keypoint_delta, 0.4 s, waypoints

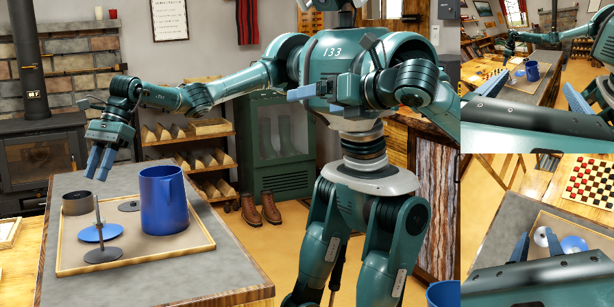R -321 320 1137, -34 84 -43, -78 0 62, 34. L 150 165 995, -66 21 72, 75 32 59, 110. Base. Camera 525, -2 25 97, 100 7 0

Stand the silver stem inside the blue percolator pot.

R492554499500500501500500502 L500500500 B500500500
